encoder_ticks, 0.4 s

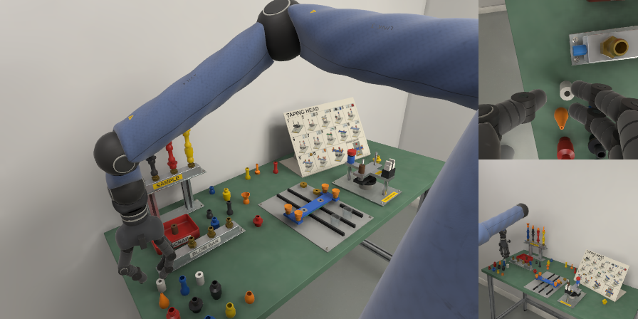R joints 102 -14 -117 87 -60 13 -82, 638 318 920, 0 0 -100, 5 -100 0, 28, tips 0 -26 177, 15 25 178, -15 24 179. Torso joints 771. Base. Camera 40 272 1495, 84 -32 -44, -39 -92 -7
3213,1888,712,3033,1363,2201,1118,28,0,-26,177,15,25,178,-15,24,179,771,0,0,2048

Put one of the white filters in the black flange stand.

3189,1893,693,3037,1377,2176,1116,28,0,-26,177,15,25,178,-15,25,179,771,0,0,2048
